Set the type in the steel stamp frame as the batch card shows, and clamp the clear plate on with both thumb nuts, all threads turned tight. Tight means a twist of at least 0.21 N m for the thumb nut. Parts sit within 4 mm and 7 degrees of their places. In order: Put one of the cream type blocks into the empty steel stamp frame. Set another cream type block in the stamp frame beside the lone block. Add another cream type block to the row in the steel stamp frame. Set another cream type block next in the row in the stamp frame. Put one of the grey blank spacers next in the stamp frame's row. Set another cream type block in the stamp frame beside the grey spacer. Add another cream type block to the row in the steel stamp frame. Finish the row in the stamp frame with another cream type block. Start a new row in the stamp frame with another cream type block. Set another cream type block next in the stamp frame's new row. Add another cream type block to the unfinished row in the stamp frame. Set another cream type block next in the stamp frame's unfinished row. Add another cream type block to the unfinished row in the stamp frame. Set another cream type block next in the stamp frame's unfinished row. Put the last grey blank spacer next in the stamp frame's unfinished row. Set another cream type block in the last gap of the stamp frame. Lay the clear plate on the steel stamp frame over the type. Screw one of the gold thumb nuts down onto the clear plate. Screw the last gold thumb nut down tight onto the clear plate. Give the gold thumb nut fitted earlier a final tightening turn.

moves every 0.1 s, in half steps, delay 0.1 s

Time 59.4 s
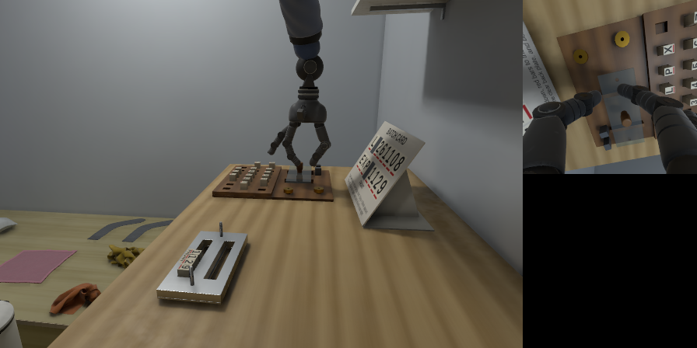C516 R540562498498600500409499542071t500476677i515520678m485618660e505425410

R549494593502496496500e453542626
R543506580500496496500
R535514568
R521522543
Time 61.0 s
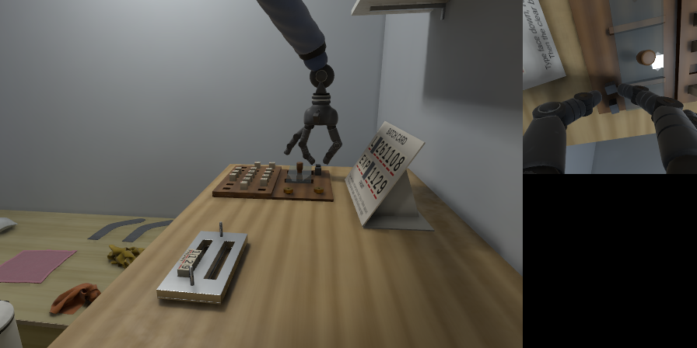C516 R552567521500600500408500539071t500476677i515520678m485618660e493436437

R494508498500498500500
R494518500
R494522500500498500500
R496518498
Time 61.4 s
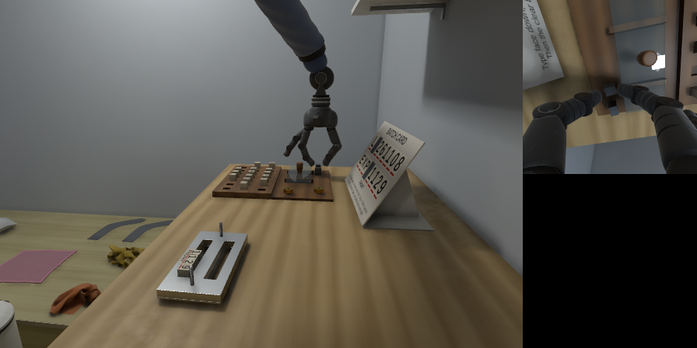C516 R552570522500600500408500538071t500476677i515520678m485618660e491438439

R497512497
R498508495i500501501
Ri500502502
Ri500502503
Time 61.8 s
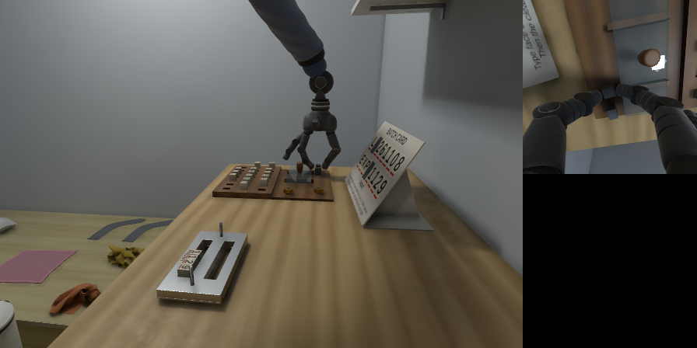C516 R552572522500600500407500538070t500476677i515519676m485618660e490440440

hold
Ri500501503
Rt500506500i500497502
Ri500493501
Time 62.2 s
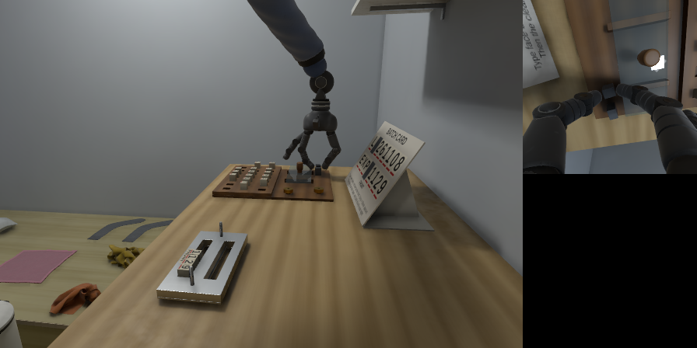C516 R552572522499600500408499538070t500476677i515519677m485618660e490440441

hold
Ri500493501
R500508496
Rt500502500i500503503
